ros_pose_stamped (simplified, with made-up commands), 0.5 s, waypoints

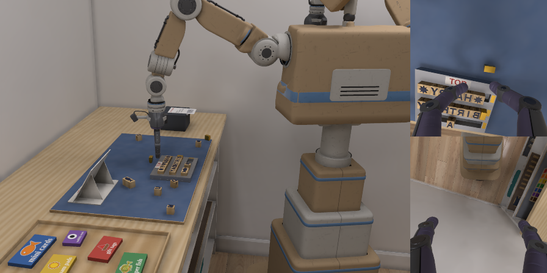R 347 -11 351, 0 0 -100, 0 100 0, 126, tips 0 -74 146, 0 74 147. L 18 633 58, 0 -1 -100, 100 0 0, 34, tips 0 26 146, 0 -25 147. Base. Camera -1377 659 629, 93 -13 -35, -13 -99 2
right_pose: {position: {x: 0.3465, y: -0.0111, z: 0.3507}, orientation: {x: 0.000, y: -1.000, z: 0.002, w: 0.001}}
right_gripper: {position: 0.1261}
right_thumb: {thumb_x: 0.0000, thumb_y: -0.0744, thumb_z: 0.1461}
right_index: {index_x: 0.0000, index_y: 0.0737, index_z: 0.1467}
left_pose: {position: {x: 0.0179, y: 0.6331, z: 0.0577}, orientation: {x: 0.708, y: 0.707, z: -0.004, w: 0.001}}
left_gripper: {position: 0.0342}
left_thumb: {thumb_x: 0.0000, thumb_y: 0.0257, thumb_z: 0.1461}
left_index: {index_x: 0.0000, index_y: -0.0250, index_z: 0.1465}
base: {forward: 0.0000, left: 0.0000, turn_left: 0.000}

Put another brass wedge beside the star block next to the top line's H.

right_pose: {position: {x: 0.3464, y: -0.0114, z: 0.3506}, orientation: {x: 0.000, y: -1.000, z: 0.001, w: 0.001}}
left_pose: {position: {x: 0.0380, y: 0.6521, z: 0.0558}, orientation: {x: 0.765, y: 0.644, z: 0.000, w: 0.002}}
left_gripper: {position: 0.0344}
left_thumb: {thumb_x: 0.0000, thumb_y: 0.0262, thumb_z: 0.1466}
left_index: {index_x: 0.0000, index_y: -0.0251, index_z: 0.1465}
